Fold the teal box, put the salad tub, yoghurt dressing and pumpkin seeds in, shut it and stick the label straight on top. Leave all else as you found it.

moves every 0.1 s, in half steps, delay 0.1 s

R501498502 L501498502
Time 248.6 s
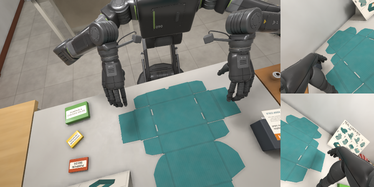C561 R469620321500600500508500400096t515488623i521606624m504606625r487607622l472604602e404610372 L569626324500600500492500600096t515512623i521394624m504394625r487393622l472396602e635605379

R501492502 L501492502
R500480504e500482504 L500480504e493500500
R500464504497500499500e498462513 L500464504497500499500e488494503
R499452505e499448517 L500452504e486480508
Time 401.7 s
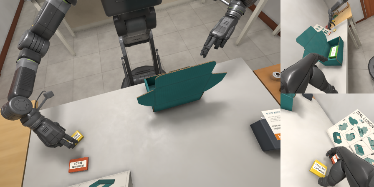C561 R403649284500600500576500435074t515502624i524592626m506592625r490540566l479539559e371596374 L567629377488598486567519572096t515513623i523398626m506394626r490460566l479461560e613546461

R497542502
R497554502
R497546499500498500500e511510496
R498538501
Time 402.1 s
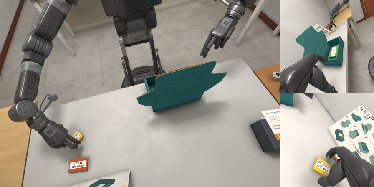C561 R402657284500600500576500435074t515502624i524592626m506592625r490540566l479539559e373599374 L567629377488598486567519572096t515513623i523398626m506394626r490460566l479461560e613546461

R498530501
R501516502
hold
hold
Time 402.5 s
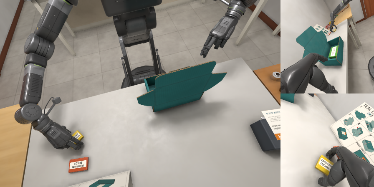C561 R402662284500600500576500435074t515502624i524592626m506591625r490540566l479539559e374600373 L567629377488598486567519572096t515513623i523398626m506394626r490460566l479461560e613546461

Rt500505500i500496500m500495500
hold
R498502501i500495500
Rt500504500i500495500m500495500
Rt500504500i500495500m500495500
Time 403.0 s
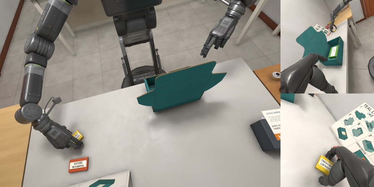C561 R402662284500600500576500435066t515506624i524587625m506588625r490540566l479539559e374600373 L567629377488598486567519572096t515513623i523398626m506394626r490460566l479461560e613546461

Rt500505500i500495500m500495500
Ri500495500m500495500
Rt500505500i500495500m500495500
R500502500t500505500i500495500m500495500
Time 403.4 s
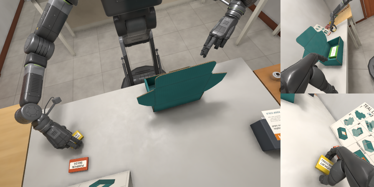C561 R402662284500600500576500435058t515509624i524582625m506582625r490540566l479539559e374600373 L567629377488598486567519572096t515513623i523398626m506394626r490460566l479461560e613546461

Ri500495500m500495500
Rt500505500i500495500m500495500
Ri500495500m500495500
Rt500505500i500495500m500496500
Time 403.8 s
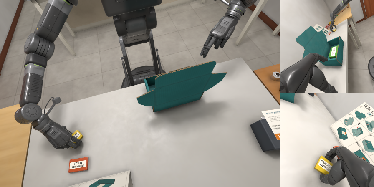C561 R402662284500600500576500435049t515513624i524578626m506576625r490540566l479539559e374600373 L567629377488598486567519572096t515513623i523398626m506394626r490460566l479461560e613546461

Rt500499500i500494500m500501500
Ri500494500
Rt500503500i499498500m500498500
Rt501509499i499498499m500496499r500500499l500500499
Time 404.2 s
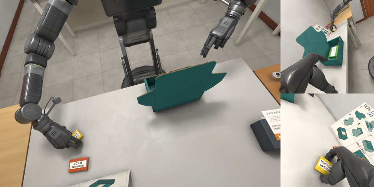C561 R402662284500600500576500435049t515511624i524574626m506576625r490540566l479539559e374600373 L567629377488598486567519572096t515513623i523398626m506394626r490460566l479461560e613546461

Rt501514499i499496499m500494499r500500497l501500497
Rt501514499i499495499m500495499
Ri499494499m500494499r500500497
Ri499493499m500493499r500500497l501501497
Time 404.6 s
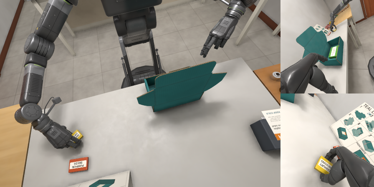C561 R402662285500600500576500435045t515514624i524575625m506574625r490540563l479539557e374600373 L567629377488598486567519572096t515513623i523398626m506394626r490460566l479461560e613546461

hold
Rr500500497
R500484500i500494499r500500497l500500498
R500450500
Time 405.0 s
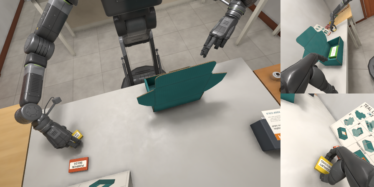C561 R402662284500600500576500435044t515514625i523574625m506574625r490540560l479540554e374600373 L567629377488598486567519572096t515513623i523398626m506394626r490460566l479461560e613546461

R509426504500502500500
R525428515500504500500t500513498r500501498l500501499
R552448532500508500500
R578468549500510500500
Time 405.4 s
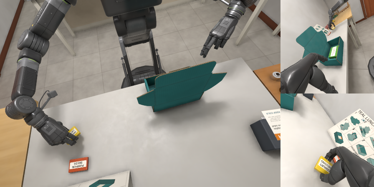C561 R406650286500600500575500434044t515514625i524574625m506574626r490541558l479540552e370596375 L567629377488598486567519572096t515513623i523398626m506394626r490460566l479461560e613546461

R595480557500512500500r499501499l500501499
R598484558500512500500
R599484560501512497500
R599484560501514497500m500494498r500502499
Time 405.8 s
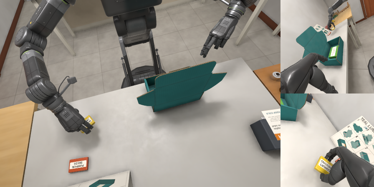C561 R425645298499600500569500428044t515514624i524574625m506574626r490542557l478541551e365596379 L567629377488598486567519572096t515513623i523398626m506394626r490460566l479461560e613546461

R599484560502514499500
R599484560502512499500
R598484558502512499500
R598484558502514499500
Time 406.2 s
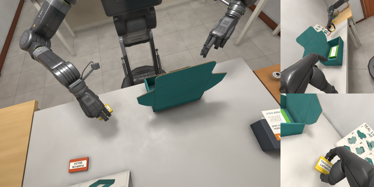C561 R445642310500600500562500422044t515514624i524574625m506574625r490543556l478541551e368599379 L567629377488598486567519572096t515513623i523398626m506394626r490460566l479461560e613546461

R598484558500514500500e552530474
R598482558500512500500
R598484558500512500500
R596486559500512500500
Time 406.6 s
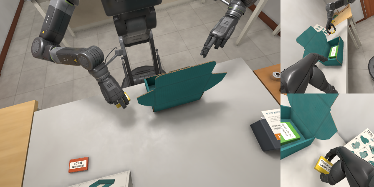C561 R465639323500600500555500416044t515514624i524574625m506574625r490543556l478541551e378606374 L567629377488598486567519572096t515513623i523398626m506394626r490460566l479461560e613546461

R598484558500512500500
R596484555500514500500
R599488548502514499500
R604492538502514499500e618518476
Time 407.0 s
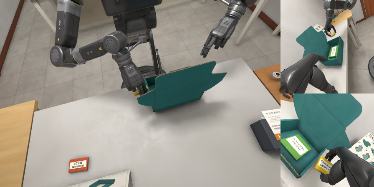C561 R486636335500600500546500411044t514514624i524574625m506574625r490543556l478541551e397614368 L567629377488598486567519572096t515513623i523398626m506394626r490460566l479461560e613546461

R609494526500516500500t502513498e623508480
R611496518500518500500e628502488
R611498515500518500500e627498498
R610500516500516500500e624492505
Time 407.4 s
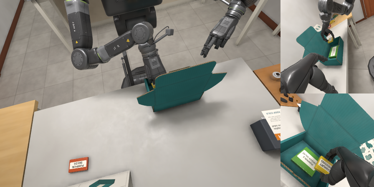C561 R509636340500600501535501406044t515514624i524574625m506574625r490543556l478541551e423616364 L567629377488598486567519572096t515513623i523398626m506394626r490460566l479461560e613546461

R602502514500516500500e610480504
R589512512500514500500e587468497
R561530508499510498500e552466490
R527550502e514476485
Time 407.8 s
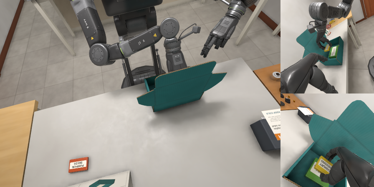C561 R530638343499600501525501403044t516515624i524574625m506574625r490543556l478541551e445612365 L567629377488598486567519572096t515513623i523398626m506394626r490460566l479461560e613546461

R502562499e492484486
R495564499e489490490
R498552501e495490491
R498542501e498488489
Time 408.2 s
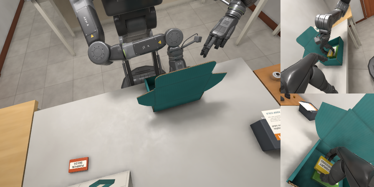C561 R531650343500600500524500403044t516515624i524574625m506574625r490543556l478541551e446608362 L567629377488598486567519572096t515513623i523398626m506394626r490460566l479461560e613545461

R498524501500500500500t500512498e502488492
R497508499e501492495
hold
hold
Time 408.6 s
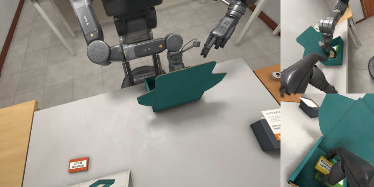C561 R531655343500600500524500403044t515514624i524574625m506574625r490543556l478541551e446606360 L567629377488598486567519572096t515513623i523398626m506394626r490460566l479461560e612546461

hold
hold
hold
R497498499
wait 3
Rt500506500i500497500m500497499
Rt499500500i500499500m500499500
Rt500499500i500501500m500501500
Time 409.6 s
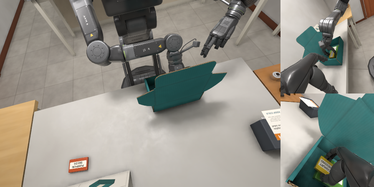C561 R531655343500600500524500403045t515514624i524574625m506574625r490543556l478541551e445606360 L567629377488598486567519572096t515513623i523398626m506394626r490460566l479461560e612546461

Rt500499500i500502500m500502500
Rt500499500i500503500m500503500
Rt500498500i500503500m500503500
Rt500493500i500510500m500510500r500498503l500500502
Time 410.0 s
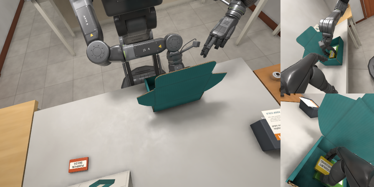C561 R531655343500600500524500403049t515512624i524576625m507576625r490543556l478541551e445606360 L567629377488598486567519572096t515513623i523398626m506394626r490460566l479461560e612546461

Rt500491500i500512500m500512500r500497504l500499503
Rt500495500r500498507l501498506
Rr500499505l501498505
Rl500500503
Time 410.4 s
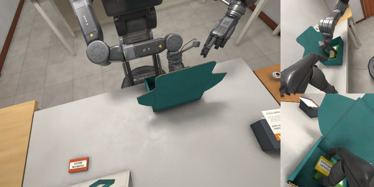C561 R531655343500600500524500403068t515504624i524588626m507587625r490541560l478540554e445606360 L567629377488598486567519572096t515513623i523398626m506394626r490460566l479461560e612546461

Rr500500502l500500502
Rr500500502l500500502
Rr500500502
Rr500500502
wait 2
R498462501t500496500i499503500m500504500e505472485
